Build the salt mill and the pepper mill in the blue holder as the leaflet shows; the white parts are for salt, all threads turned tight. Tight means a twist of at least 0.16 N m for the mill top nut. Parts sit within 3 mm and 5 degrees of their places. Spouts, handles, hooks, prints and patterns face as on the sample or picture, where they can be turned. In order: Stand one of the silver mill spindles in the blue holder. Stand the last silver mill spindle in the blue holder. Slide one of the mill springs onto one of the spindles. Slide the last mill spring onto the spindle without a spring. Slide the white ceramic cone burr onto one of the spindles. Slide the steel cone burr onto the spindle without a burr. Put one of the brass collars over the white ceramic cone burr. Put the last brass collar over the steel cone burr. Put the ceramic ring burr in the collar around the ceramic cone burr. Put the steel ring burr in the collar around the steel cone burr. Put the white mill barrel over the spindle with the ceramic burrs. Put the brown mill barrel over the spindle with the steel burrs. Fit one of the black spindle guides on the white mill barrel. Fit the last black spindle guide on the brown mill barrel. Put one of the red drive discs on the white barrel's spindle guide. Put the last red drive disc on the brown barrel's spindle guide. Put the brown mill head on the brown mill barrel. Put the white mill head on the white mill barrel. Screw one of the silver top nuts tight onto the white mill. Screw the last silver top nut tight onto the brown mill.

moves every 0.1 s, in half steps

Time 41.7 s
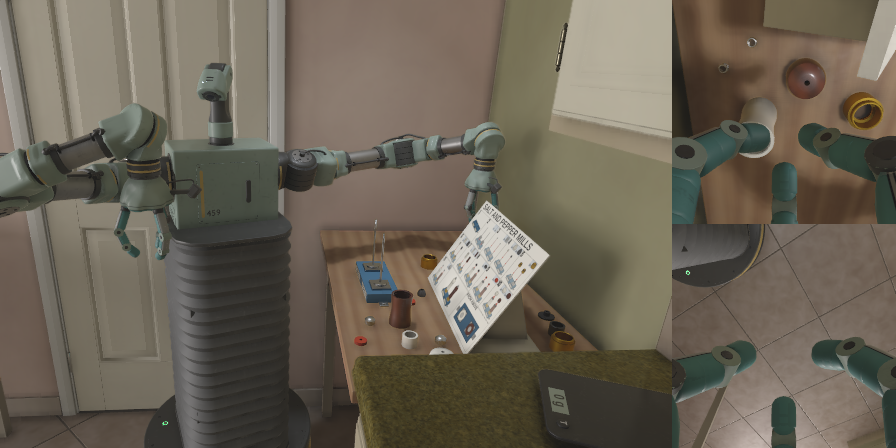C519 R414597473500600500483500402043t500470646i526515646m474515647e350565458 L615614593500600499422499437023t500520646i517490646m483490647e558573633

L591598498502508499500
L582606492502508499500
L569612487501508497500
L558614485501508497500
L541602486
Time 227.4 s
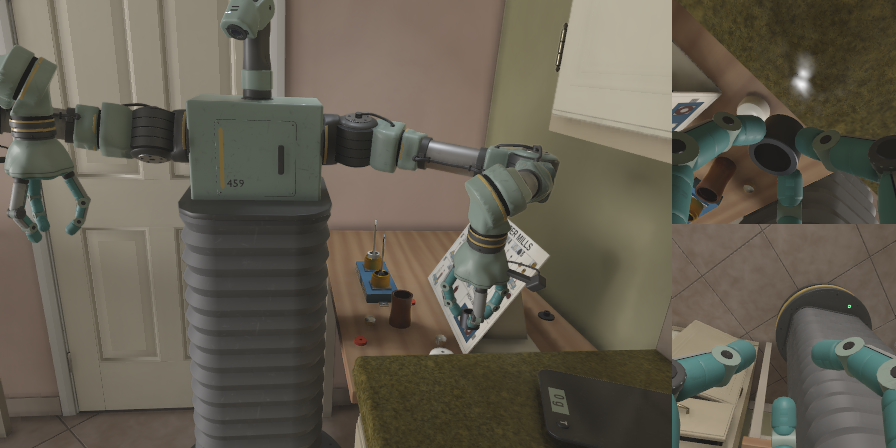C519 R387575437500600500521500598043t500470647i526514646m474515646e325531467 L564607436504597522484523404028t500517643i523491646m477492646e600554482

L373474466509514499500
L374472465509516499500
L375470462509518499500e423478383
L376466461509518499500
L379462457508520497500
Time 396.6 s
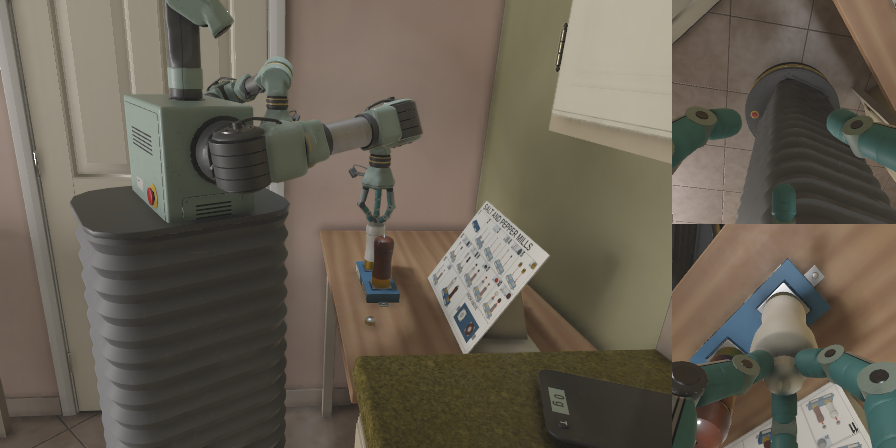C519 R535609576500600500595499530018t500484646i515508646m485509646e535534506 L464575583501600500600499500065t500540646i535480646m465480646e415535629

R498496497500634500500
R498496497502638499500
R499496496502640499500
R499496496502640499500
R499496496500640500500
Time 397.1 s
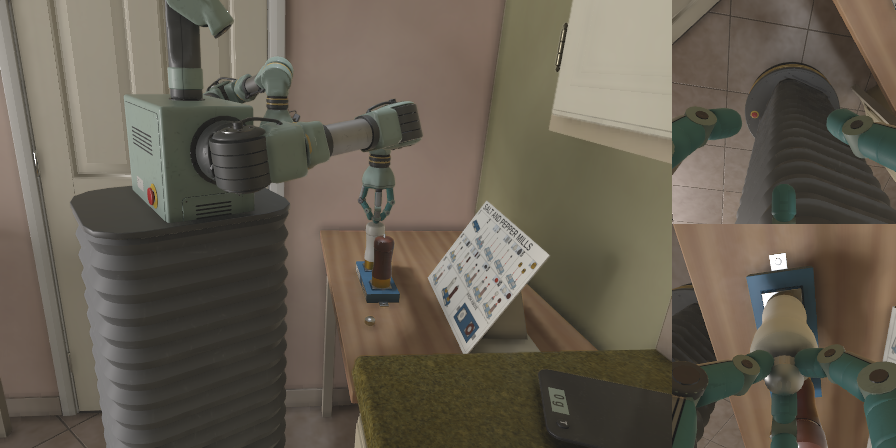C519 R535609576501600500580499439018t500484646i515508646m485509646e535536506 L464575583501600500600499500065t500540646i535480646m465480646e415535629

R498496497500640500500
R498496497500640500500
R498496497500640500500
R499496496500642500500e499520503
R501496497500642500500i471486480
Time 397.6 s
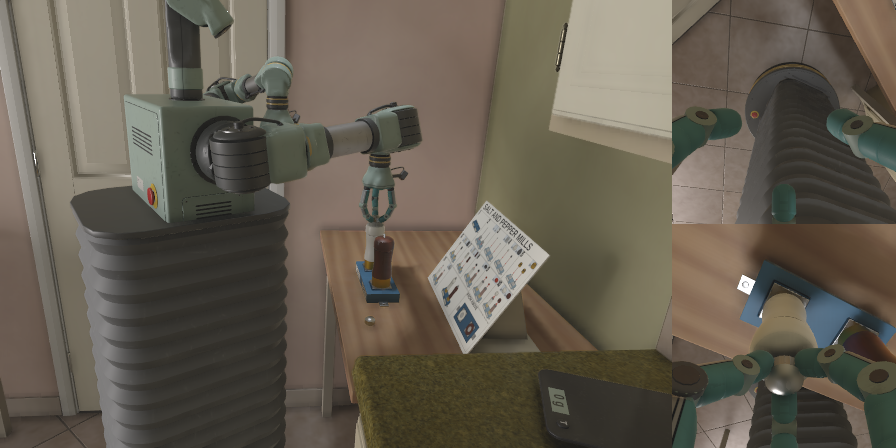C519 R535609576500600499494499400018t500484646i515508646m485509646e536538506 L464575583501600500600499500065t500540646i535480646m465480646e415535629

R499496498500640500500
R498496497500640500500
R498496497500640500500
R497496495500640500500
R498496497500640500500
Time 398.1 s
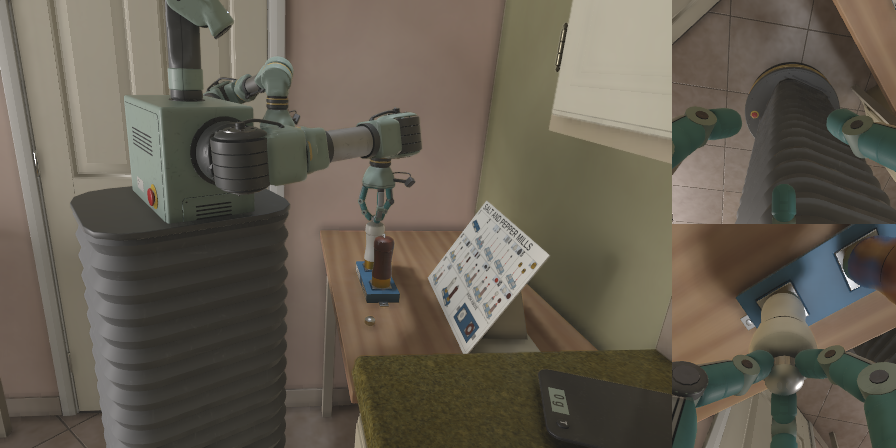C519 R535609576500600499413499450018t500484646i515509646m485509646e536541506 L464575583501600500600499500065t500540646i535480646m465480646e415535629

R499496496500640500500
R499496496500640500500e499526503 Le500500500
R499496496500640500500
R499496496500640500500
R499496496500640500500
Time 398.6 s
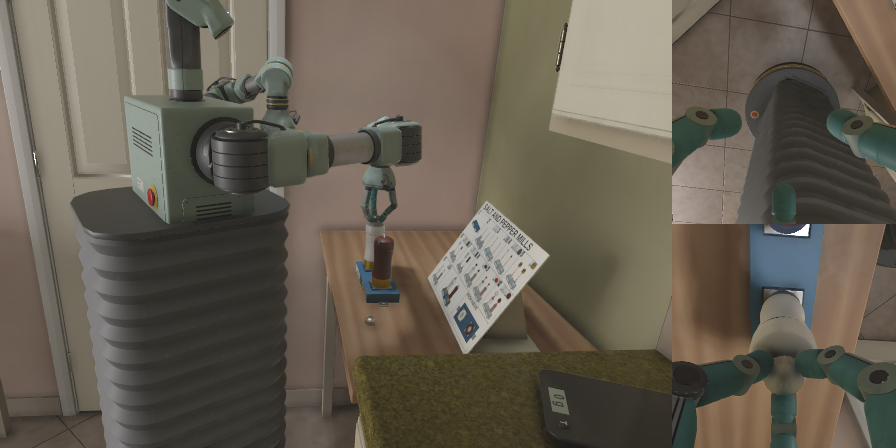C519 R535609576499600500410499544018t500484646i515509646m485509646e537545505 L464575583501600500600499500065t500540646i535480646m465480646e415535629

R498496497500640500500
R498496497500640500500
R498496497500640500500
R499496496500640500500
R499496496500634500500
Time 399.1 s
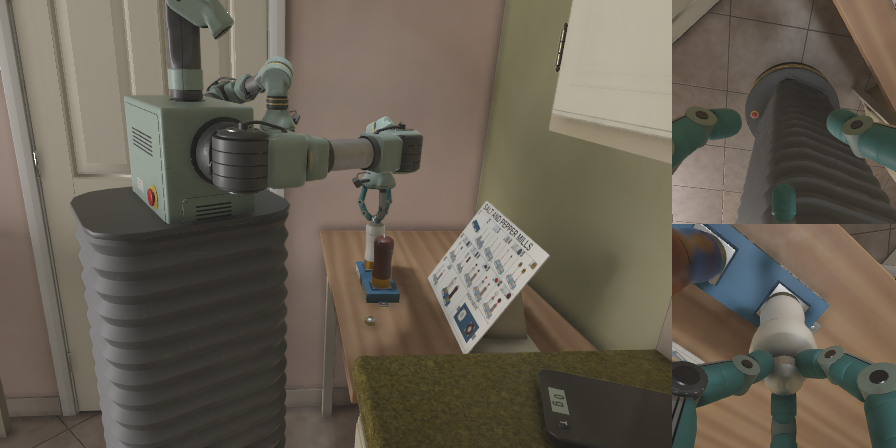C519 R535609576500600500486500599018t500484646i515509646m485509646e537549505 L464575583501600500600499500065t500540646i535480646m465480646e415535629

R499496496500598500500
hold
hold
R498496497501506502500
hold
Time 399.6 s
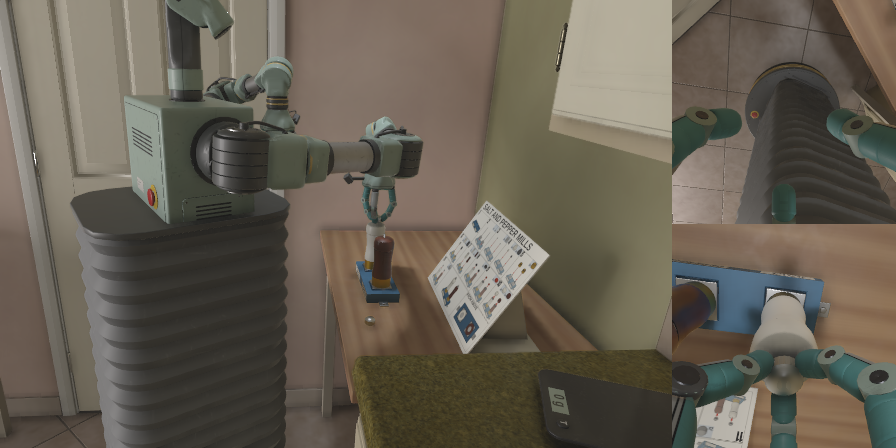C519 R535610576500600500529500596018t500484646i515509646m485509646e537551505 L464575583501600500600499500065t500540646i535480646m465480646e415535629

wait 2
Rt500512495i485492492m516490491
Rt500500501i499500500m501500500
Rt500499500i501501500m499501500
Rt500498500i502501500m498501500
Rt500497499i503501499m498501499
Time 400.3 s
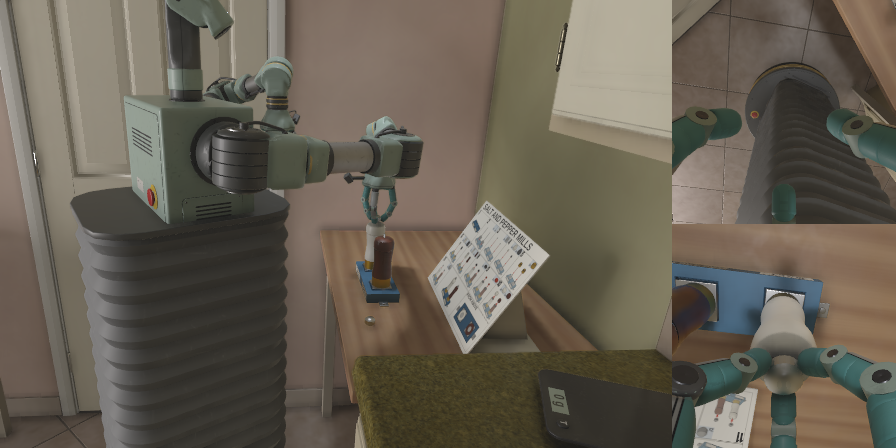C519 R535609576499600501529500596023t500481647i516510646m482510647e537551505 L464575583501600500600499500065t500540646i535480646m465480646e415535629

Rt500495500i504502500m497502500
Rt500495500m497502500
hold
Ri502501500
hold
R499496496499492498500
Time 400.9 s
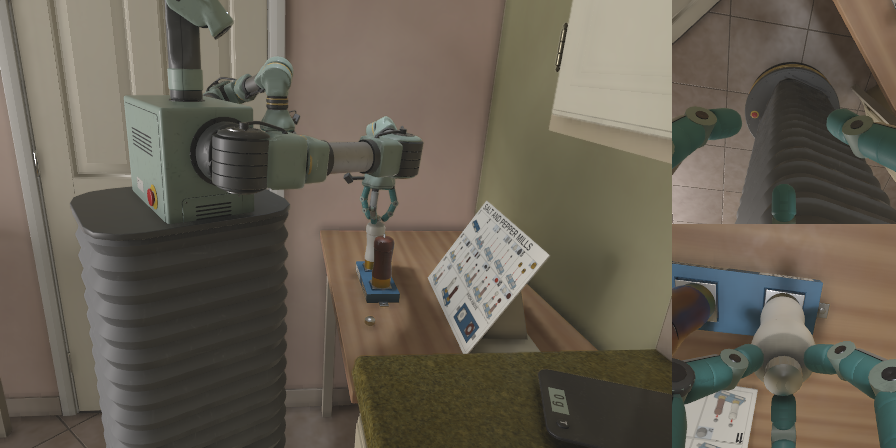C519 R535609576499600501529500596032t500476646i521512646m479512646e537551505 L464575583501600500600499500065t500540646i535480646m465480646e415535629

R498498497499478498500
R498496497499450498500
R498498497500414500500
R501496497500386500500
R499498496500370500500
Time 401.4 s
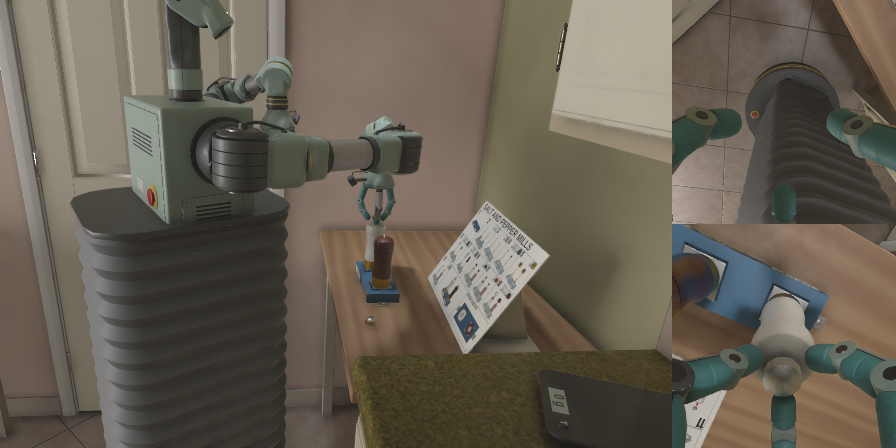C519 R535609576500600500490500599033t500476646i521512646m479512646e537548505 L464575583501600500600499500065t500540646i535480646m465480646e415535629

R499496496500364500500
R499496496500362500500
R499496496500362500500
R498498497501362502500
R499496498501362502500
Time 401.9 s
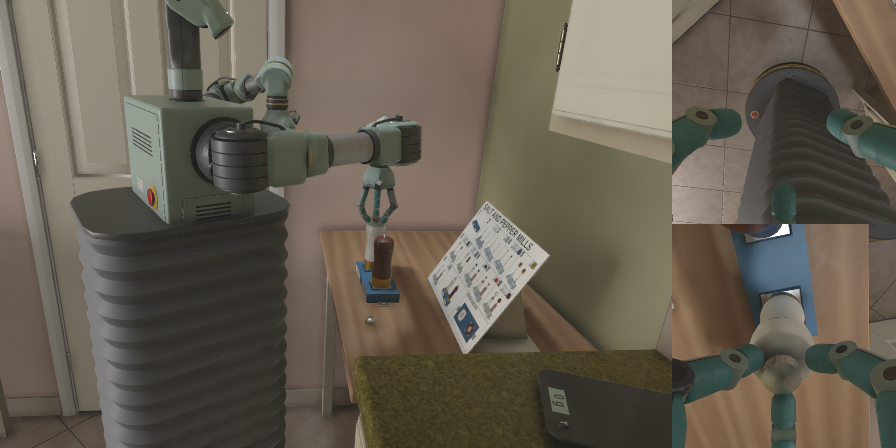C519 R535609576500600500413500549033t500476646i521512646m479512646e537544506 L464575583501600500600499500065t500540646i535480646m465480646e415535629

R498498497501362502500
R499498496502362499500
R499496496502362499500
R499496496502362499500
R499496496500362500500
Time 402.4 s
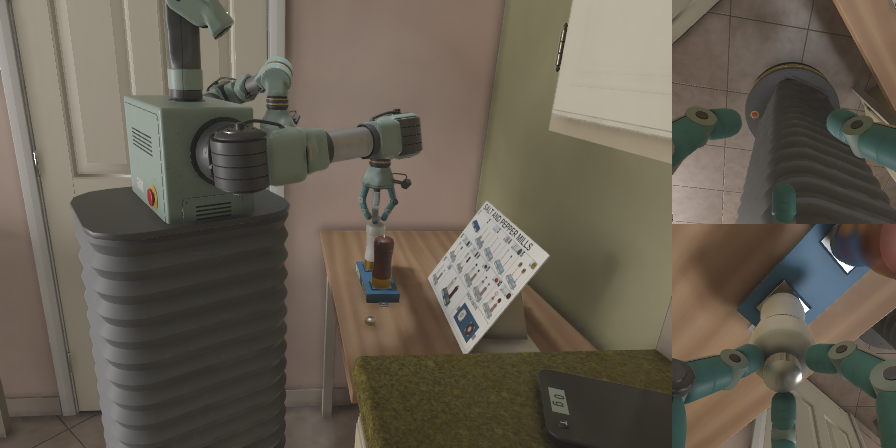C519 R535609576500600500410500456033t500476646i521512646m479512646e536540506 L464575583501600500600499500065t500540646i535480646m465480646e415535629

R498498497500362500500
R499498498500362500500
R499498498500362500500
R498498497500362500500
R499496496500362500500
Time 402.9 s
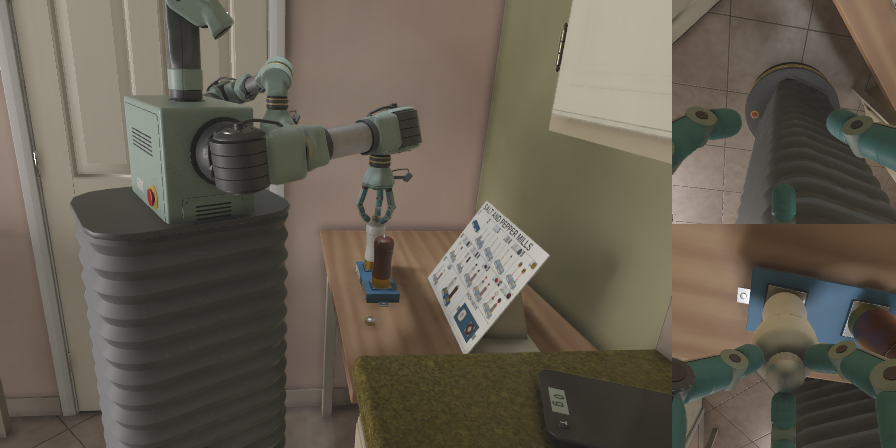C519 R535609576500600500486500401033t500476646i521512646m479512646e536538506 L464575583501600500600499500065t500540646i535480646m465480646e415535629

R499496496501362502500
R499496496501362502500
R499498496501362502500
R499498496500360500500
R499498496500360500500
